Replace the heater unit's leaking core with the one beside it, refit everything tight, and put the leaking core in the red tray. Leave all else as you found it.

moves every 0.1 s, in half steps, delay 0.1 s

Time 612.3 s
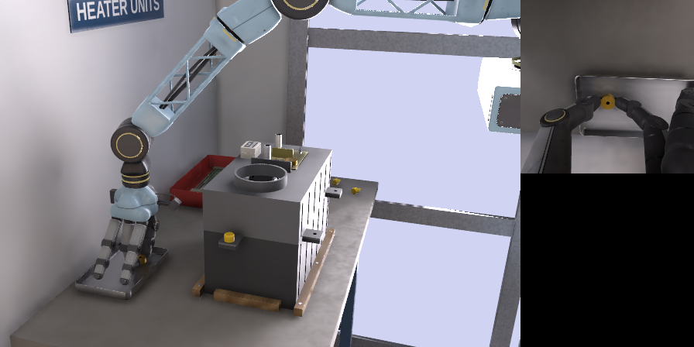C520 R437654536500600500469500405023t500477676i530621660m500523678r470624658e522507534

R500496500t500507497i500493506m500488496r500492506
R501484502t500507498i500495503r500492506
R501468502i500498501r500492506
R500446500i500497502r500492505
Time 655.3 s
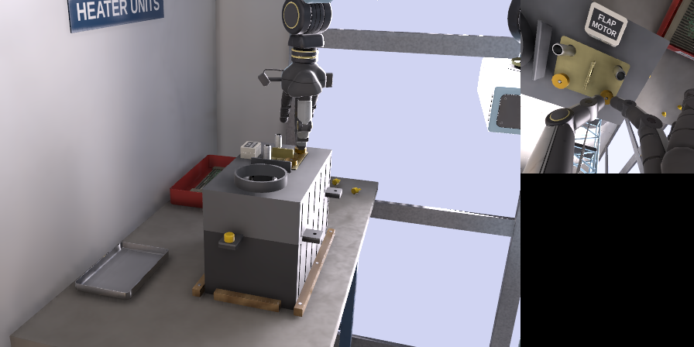C520 R529590562500600501488500599008t500484676i530624657m500515679r470625657e567421517

R500508500498408501500
R501512502498488501500e491508510
R500514500500568500500e480520465
R499512498500610500500e475524443
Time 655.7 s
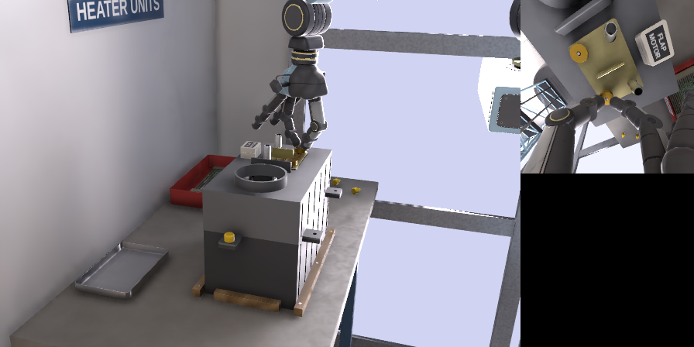C520 R529591562500600500439500579008t500483676i530624657m500514678r470625657e568419526

R499512498500616500500
R497512499500614500500t500499500
R497512499501612502500m500500501
R497512499501610502500
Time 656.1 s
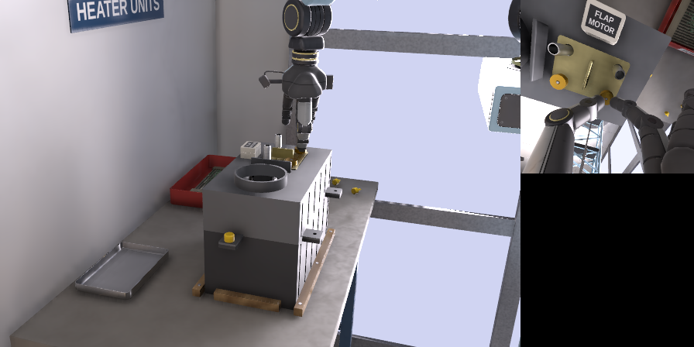C520 R530592562500600499510500600008t500483676i530624657m500515677r470625657e565423515

R496510500500608500500
R496510500500606500500m500500502
R496506500502602499500e483536440
R496502500501598502500
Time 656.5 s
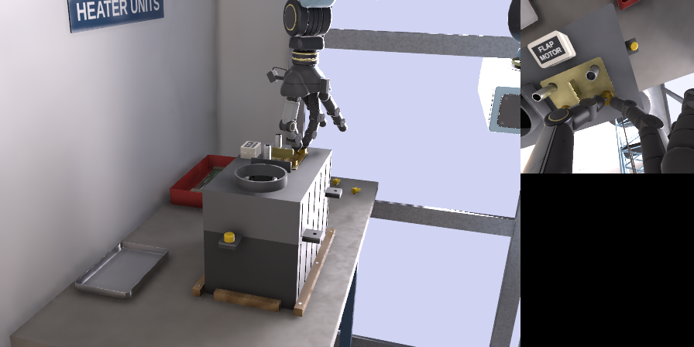C520 R530592561500600499574500567008t500483675i530624657m500515677r470625657e562427504

R496498500501580502500
R497496499500514500500m500500501e501504487
R499494498500444500500
R500494500500406500500
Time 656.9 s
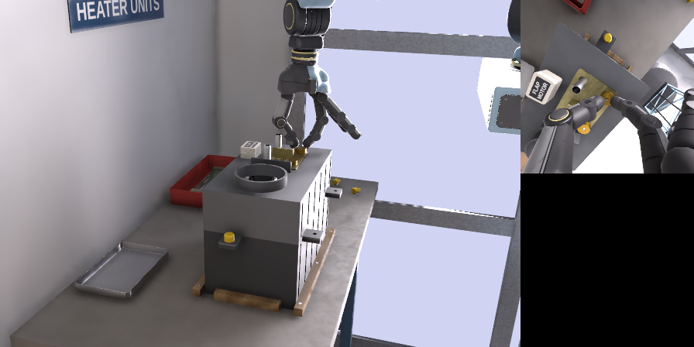C520 R529591561500600500596500527009t500483676i530624657m500515679r470625657e561431497

R500494504500400500500m500499499e515468548
R499498503500398500500
R500500500500396500500
R501500502500396500500
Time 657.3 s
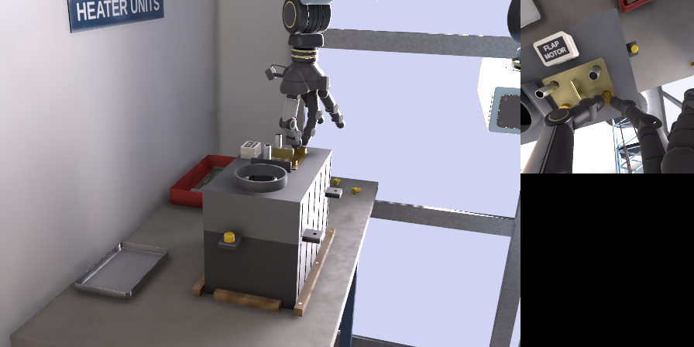C520 R529590562500600500557500582008t500483676i530624657m500514679r470625657e564425506

R501500502500394500500e512480551
R500500500499392498500
R500502500499390498500
R501504502500388500500
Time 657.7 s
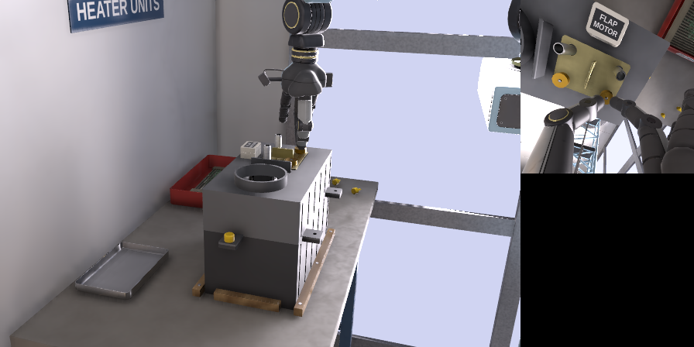C520 R529590561500600500486500599008t500483676i530624657m500514678r470625657e567421517

R501506502500400500500
R500506500500440500500
R500502500500478500500
hold
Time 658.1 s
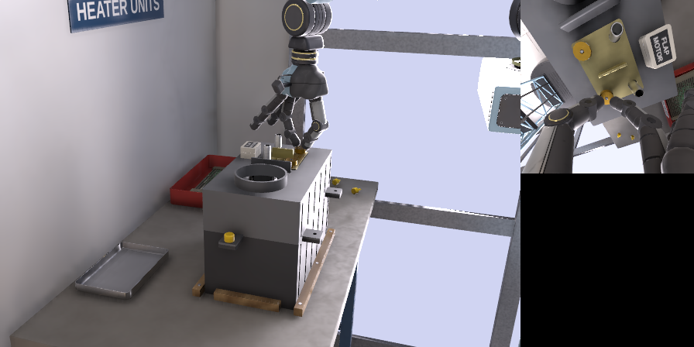C520 R529591562500600500428500570008t500483676i530624657m500514678r470625657e568419527

Rt500501500
R500502500500504500500
R500506500500536500500m500500499
R500510500498580501500
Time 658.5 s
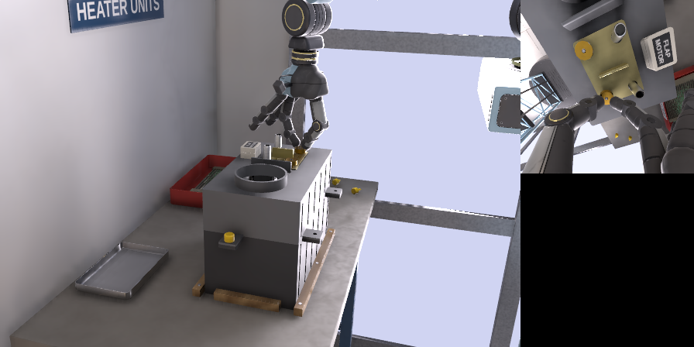C520 R529591562500600500428500569008t500483676i530624657m500514678r470625657e569419527

R499512498498608501500
R499512498500614500500e476526439
R497510499500614500500e476530434
R497510499502612499500t500499501m500500501
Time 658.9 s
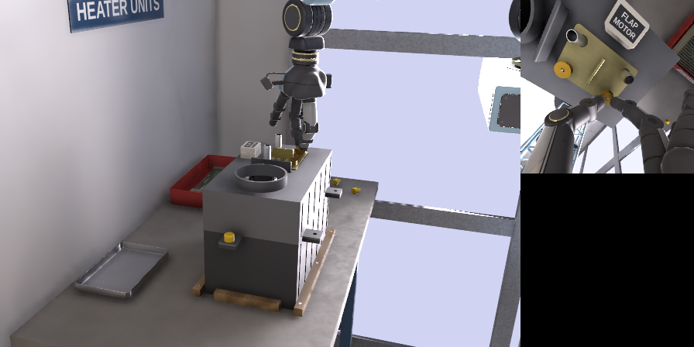C520 R530592562500600499483501599008t500484675i530624657m500515677r470625657e566421519

R497510499502608499500
R496510500503606501500
R496510500501604502500
R498508501501602502500
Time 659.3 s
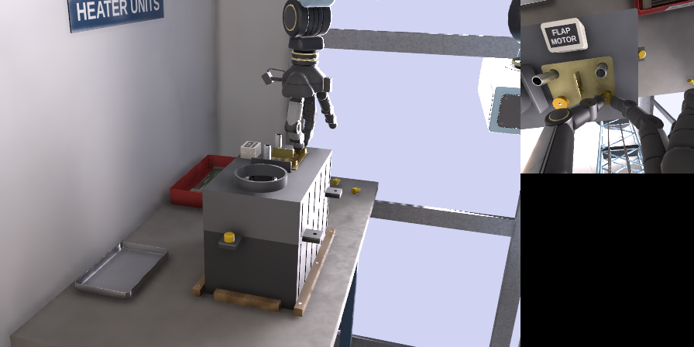C520 R530592561500600500556500583008t500484675i530624657m500515677r470625657e563426507

R499504498500600500500m500499501
R499498496500596500500e488532442
R499498498500570500500m500499501
R497500499
